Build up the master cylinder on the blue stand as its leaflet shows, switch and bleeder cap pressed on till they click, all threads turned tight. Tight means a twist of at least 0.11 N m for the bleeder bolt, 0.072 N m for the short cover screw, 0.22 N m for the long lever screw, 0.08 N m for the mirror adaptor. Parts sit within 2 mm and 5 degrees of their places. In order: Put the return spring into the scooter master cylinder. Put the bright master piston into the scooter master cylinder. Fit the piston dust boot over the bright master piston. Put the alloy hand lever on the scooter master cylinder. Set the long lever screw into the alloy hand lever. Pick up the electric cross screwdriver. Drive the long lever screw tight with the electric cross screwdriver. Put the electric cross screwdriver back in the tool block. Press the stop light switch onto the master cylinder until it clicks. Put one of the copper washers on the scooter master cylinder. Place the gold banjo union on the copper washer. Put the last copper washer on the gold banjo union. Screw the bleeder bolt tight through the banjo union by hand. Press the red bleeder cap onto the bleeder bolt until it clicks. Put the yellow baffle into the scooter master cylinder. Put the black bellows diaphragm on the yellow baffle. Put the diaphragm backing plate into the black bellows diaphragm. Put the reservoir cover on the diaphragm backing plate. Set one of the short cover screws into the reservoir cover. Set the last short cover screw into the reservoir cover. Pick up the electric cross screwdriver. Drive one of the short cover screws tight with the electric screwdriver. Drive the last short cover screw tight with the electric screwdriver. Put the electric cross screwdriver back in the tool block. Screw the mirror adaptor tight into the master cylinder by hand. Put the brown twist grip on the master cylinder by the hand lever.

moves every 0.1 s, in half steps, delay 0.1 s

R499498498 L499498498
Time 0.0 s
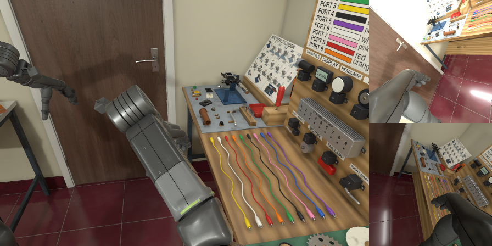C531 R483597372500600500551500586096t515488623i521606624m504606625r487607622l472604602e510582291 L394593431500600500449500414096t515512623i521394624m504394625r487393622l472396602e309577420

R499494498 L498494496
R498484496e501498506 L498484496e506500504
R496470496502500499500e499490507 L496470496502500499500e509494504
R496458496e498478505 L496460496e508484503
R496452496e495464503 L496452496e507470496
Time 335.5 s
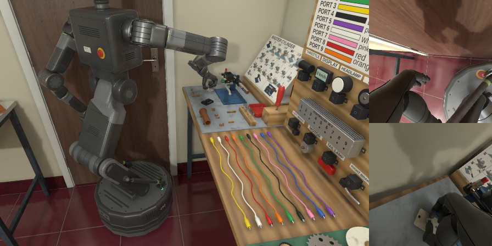C531 R538656610500600500583500556002t518533607i519557608m507543564r490541558l479541552e535571528 L349734570538583459570445455096t515512623i521394624m504394625r487393622l472396602e328612544

R496440491500508500500e510466484
R499422485500514500500m500501499r499501499e510462479
R511408481500520500500e510458475
R527408478498524501500
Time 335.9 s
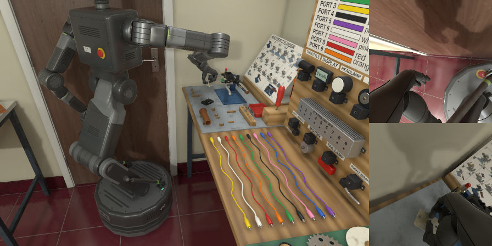C531 R538644607501600501586499551003t517533607i519557608m507545563r490542556l479542551e537563524 L349734570538583459570445455096t515512623i521394624m504394625r487393622l472396602e328612544

R545412478498528501500
R557418476498532501500
R570430479500532500500
R580446480500530500500
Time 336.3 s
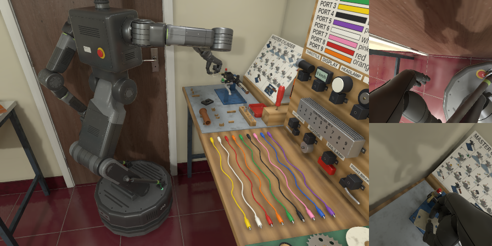C531 R545629603500600500593499536003t517533607i519557608m507545562r490542556l478542551e538558520 L349734570538583459570445455096t515512623i521394624m504394625r487393622l472396602e328612544

R581468484499526498500e502482490
R577488488499520498500e501486497
R564502493499514498500e500496504
R547506496500510500500
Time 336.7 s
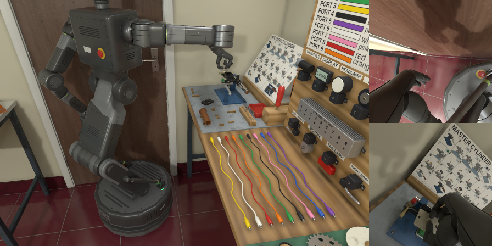C531 R562621599501600500598499518003t517533607i519557608m507545562r490542556l478542551e539555518 L349734570538583459570445455096t515512623i521394624m504394625r487393622l472396602e328612544

R530508501
hold
R502500504499500498500
hold
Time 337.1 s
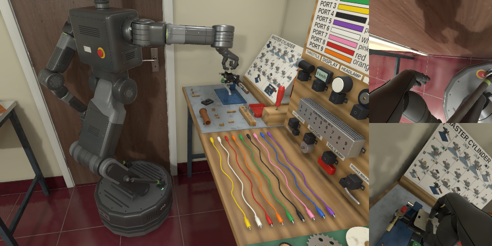C531 R567623599501600500599499514003t517533607i519557608m507545562r490542556l478542551e539555518 L349734570538583459570445454096t515512623i521394624m504394625r487393622l472396602e328612544

hold
R499504503503506501500
R499510503506510504500
R500516500
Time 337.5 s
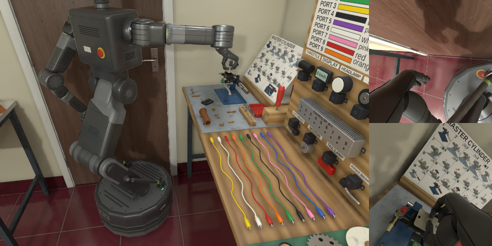C531 R567623599501600501599499512003t517533607i519557608m507545562r490542556l478542551e539556519 L349734570538583459570445454096t515512623i521394624m504394625r487393622l472396602e328612544

R501518502
R501516502
R499512503
R499506503
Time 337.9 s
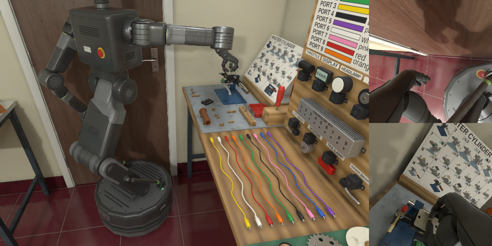C531 R567626599500600503600500510003t517533607i519557608m507545562r490542556l478542551e539557519 L349734570538583459570445454096t515512623i521394624m504394625r487393622l472396602e328612544

hold
hold
Rt500503498i500497498
Rt501500500i500499500
Rt500499500i500501500
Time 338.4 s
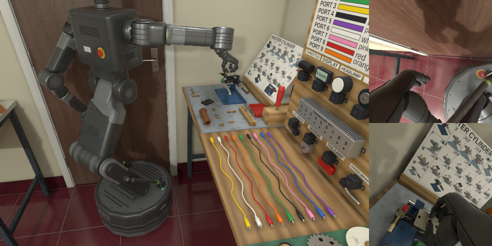C531 R567627599500600503600500510003t517534606i519558608m507545562r490542556l478542551e539557519 L349734570538583459570445454096t515512623i521394624m504394625r487393622l472396602e328612544

Rt500498500i500502500
Rt500497500i500503500
Ri500505500m500499503r500499502l500499502
Rt500499500i499504500m500498507r500499503l500499503
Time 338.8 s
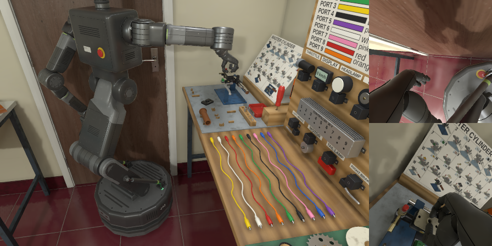C531 R567627599500600503600500510007t518531606i519561608m507545563r490542556l478542551e539557519 L349734570538583459570445454096t515512623i521394624m504394625r487393622l472396602e328612544

Ri499502500m500499508r500498507l501497504
R499496503m500499507l501498505
R499488503m500500505r500500504l500500503
R501478502r500501503l500500503
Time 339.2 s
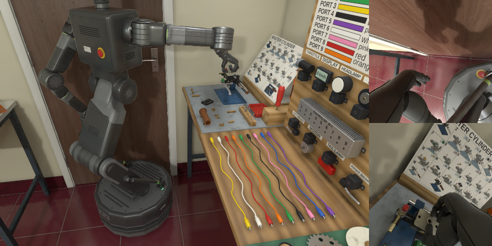C531 R567626599500600503600500510008t518531606i518563608m507543572r490540563l478539557e539557519 L349734570538583459570445454096t515512623i521394624m504394625r487393622l472396602e328612544

R502468504r500500502
R502464504m500500501r500500502
R499466503l501500501
R499476503r500500501
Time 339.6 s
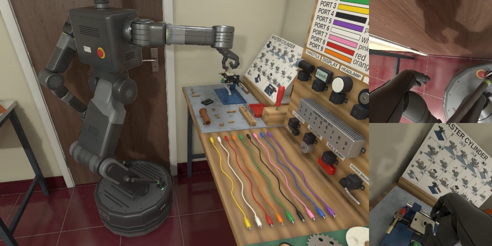C531 R567620599500600503600500510008t518531606i518563608m507543574r490541565l479539559e539555518 L349734570538583459570445454096t515512623i521394624m504394625r487393622l472396602e328612544

hold
hold
hold
R475510481500518500500t500497500i500503500
R450522458498538501500t499492501i499508500e500504496
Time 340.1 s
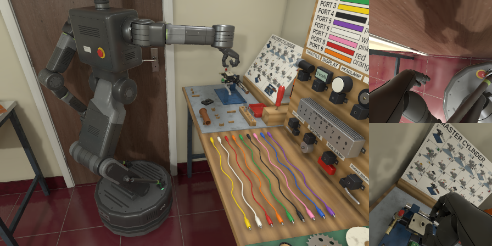C531 R567619599500600503600500509008t518530606i518563608m507543574r490540566l479539559e539555517 L349734570538583459570445454096t515512623i521394624m504394625r487393622l472396602e328612544

R427542438498556501500t499488502i498513500e499516498
R420556433496564502500t498490501e498522510
R416572430496568502500t498494499
R419576431496568502500t499497499
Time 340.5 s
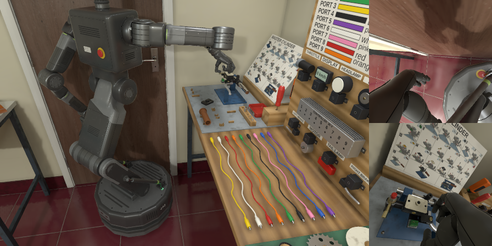C531 R553627586500600502596501472027t516518608i516576608m507543574r490540566l479539559e538559518 L349734570538583459570445454096t515512623i521394624m504394625r487393622l472396602e328612544

R424580433496564502500t500499499
R429578439496560500500
R438572448496550500500
R451562460498538501500e491536509
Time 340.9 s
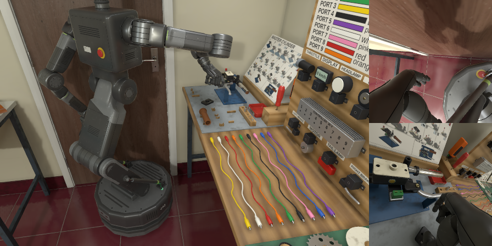C531 R540641575500600501579500439028t516517607i516577608m507543574r490540566l479539559e537566519 L349734570538583459570445455096t515512623i521394624m504394625r487393622l472396602e328612544

R469546473498524501500e495522503
R479534484498516501500e496516504
R489518492
hold
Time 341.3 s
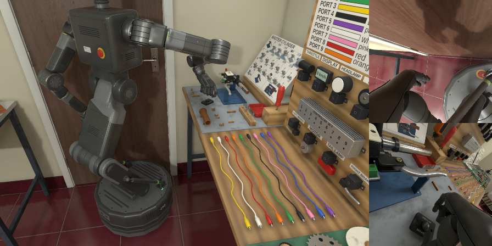C531 R532651568501600500565500424028t516517607i516577608m507543574r490540566l479539559e536573520 L349734570538583459570445455096t515512623i521394624m504394625r487393622l472396602e328612544

hold
hold
hold
R498516501
R498532501
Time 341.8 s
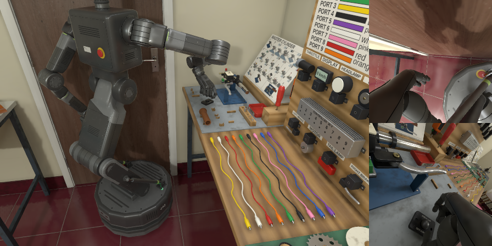C531 R532652568500600500565500424028t516517607i516577608m507543574r490540566l479539559e536573520 L349734570538583459570445455096t515512623i521394624m504394625r487393622l472396602e328612544

R497536499
R499528503
R498520501
R501516502
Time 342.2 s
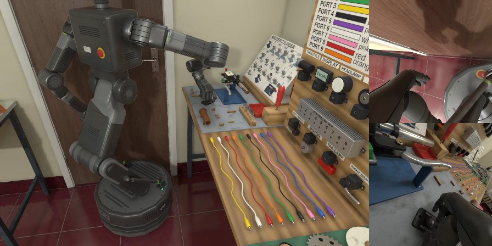C531 R532659567500600500565499424028t516517607i516577608m507543574r490540566l479539559e535576521 L349734570538583459570445455096t515512623i521394624m504394625r487393622l472396602e328612544

R501508502
R501504502
hold
hold
hold
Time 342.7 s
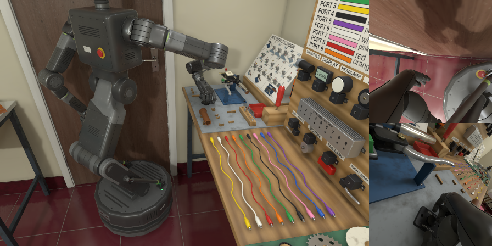C531 R532660567500600500565500424028t516517607i516577608m507543574r490540566l479539559e534577522 L349734570538583459570445455096t515512623i521394624m504394625r487393622l472396602e328612544

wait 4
Rt501505500i501495500
hold
Ri501495500
Rt500502499i500498498
Rt500503499i500496498m500500498r500500498l500500499
Rm500500497r500500497l500500498
Rt500504499
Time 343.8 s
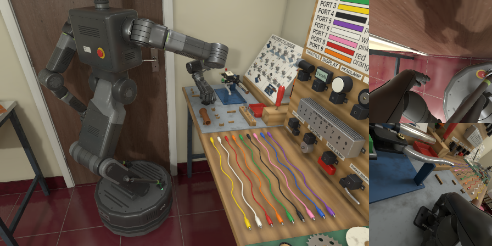C531 R532660567500600500565500424025t516519607i516574607m507543573r490540565l479539559e534577522 L349734570538583459570445455096t515512623i521394624m504394625r487393622l472396602e328612544

Rt501505499i501495499m500500497r500500497l500501498
hold
Rt500506499i501494499m500500497r500501497l501501498
Rt500507498i501493498m500500497l501501498
R501498502
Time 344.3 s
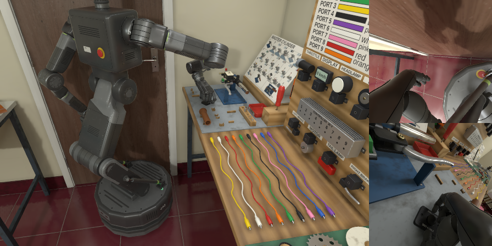C531 R532660567500600500565499424025t516519607i517574608m507543568r490541560l479540555e534577522 L349734570538583459570445455096t515512623i521394624m504394625r487393622l472396602e328612544

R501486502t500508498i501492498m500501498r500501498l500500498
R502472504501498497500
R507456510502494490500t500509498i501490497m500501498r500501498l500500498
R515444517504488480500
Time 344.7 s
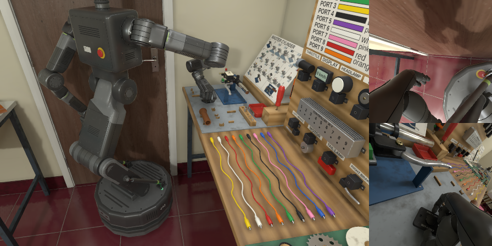C531 R533655568503600500566498425025t516519607i516574608m507544566r490542558l479540553e535575521 L349734570538583459570445455096t515512623i521394624m504394625r487393622l472396602e328612544

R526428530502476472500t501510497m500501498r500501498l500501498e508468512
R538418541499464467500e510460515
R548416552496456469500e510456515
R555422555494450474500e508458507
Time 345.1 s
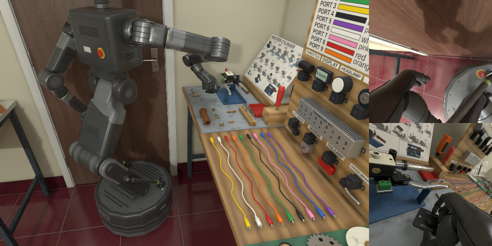C531 R540640575522597504579485441025t517519607i516574608m507545564r490543557l478541551e537568523 L349734570538583459570445455096t515512623i521394624m504394625r487393622l472396602e328612544

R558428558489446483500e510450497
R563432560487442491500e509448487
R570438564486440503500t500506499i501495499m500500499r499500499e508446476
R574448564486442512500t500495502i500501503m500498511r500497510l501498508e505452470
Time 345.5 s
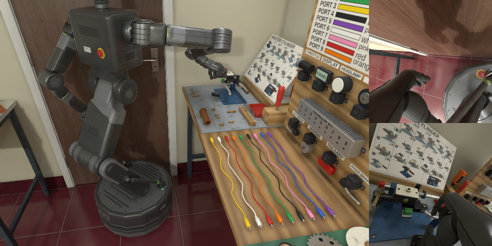C531 R552627586527596505594475476010t517530604i518564605m507545564r490543556l478541551e538558521 L349734570538583459570445455096t515512623i521394624m504394625r487393622l472396602e328612544

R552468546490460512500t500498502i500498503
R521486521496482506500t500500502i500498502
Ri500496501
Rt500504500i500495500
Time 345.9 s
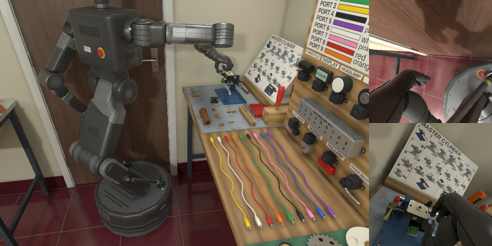C531 R558623592521598505598480494008t517529606i518561608m507543574r490540566l479539559e539554518 L349734570538583459570445455096t515512623i521394624m504394625r487393622l472396602e328612544

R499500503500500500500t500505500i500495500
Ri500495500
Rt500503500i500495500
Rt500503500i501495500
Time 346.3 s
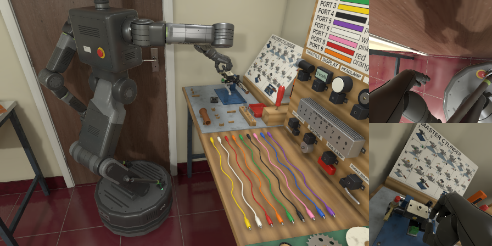C531 R558623592521598505598480494000t517534606i519555608m507543575r490540566l479539559e539554518 L349734570538583459570445455096t515512623i521394624m504394625r487393622l472396602e328612544

Rt500503500i500496500
Rt500503500i500497500
R487506496t500496500i499510500
R461520484502500504500t500489500i498516499
